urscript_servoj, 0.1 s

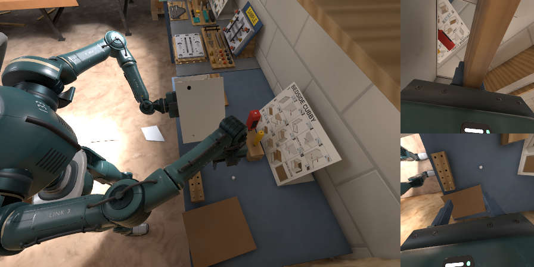R joints 94 2 -94 35 94 -92 -61, 628 -85 1095, 1 -4 -100, 100 6 1, 70. L joints 83 53 -122 115 -33 -74 -110, 561 236 1078, 100 1 1, -1 61 79, 16. Torso joints 499. Base. Camera 495 -328 1712, 9 53 -85, 99 -15 1
servoj([1.6464, 0.0390, -1.6479, 0.6072, 1.6320, -1.6010, -1.0630]) # right
rq_move(93) # right
servoj([1.4458, 0.9201, -2.1245, 2.0139, -0.5810, -1.2902, -1.9131]) # left
rq_move(218) # left
set_torso([0.499])
set_base([0.000, 0.000, 0.0000])

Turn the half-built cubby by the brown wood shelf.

servoj([1.6481, 0.0518, -1.6474, 0.6325, 1.6320, -1.5994, -1.0506]) # right
servoj([1.4297, 0.8875, -2.1576, 1.9805, -0.6176, -1.3213, -2.0124]) # left
rq_move(255) # left
